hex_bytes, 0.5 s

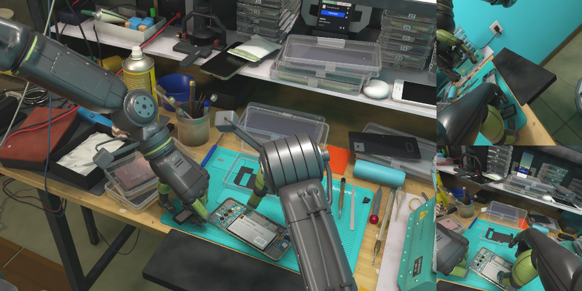R 75 536 539, -29 94 19, 55 0 84, 36, tips 15 12 124, 15 82 125, 7 44 74, -10 40 66, -21 39 59. L -64 641 574, 0 100 0, -84 0 54, 20, tips 17 -23 106, 17 -71 108, 6 -44 74, -10 -40 65, -21 -39 59. Camera 642, 0 63 78, 100 0 0

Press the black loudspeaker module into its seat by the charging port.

800800800800800800A1380080080080080080080080080080080080080080080080480776D800800800CAE800800800800800800800800800800800800800800800
